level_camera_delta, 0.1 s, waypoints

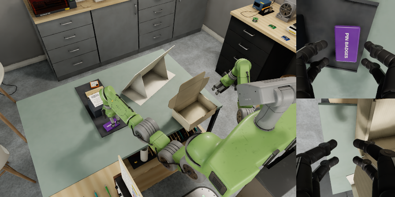R 474 1088 1046, -35 93 10, -78 -23 -58, 28, tips 18 -22 147, 18 21 147, -18 22 146, -18 -22 147. L -219 1144 840, -5 100 6, 63 7 -77, 65, tips 19 41 146, 18 -40 146, -18 -40 147, -18 40 147. Base. Camera 2075, 1 75 67, 100 -1 0

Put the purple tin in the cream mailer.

R500500500500500500501t500500500i500500500m500500500r500500500 L499512499500500500499t500500500i500500500m500499500r500500500 B500500500
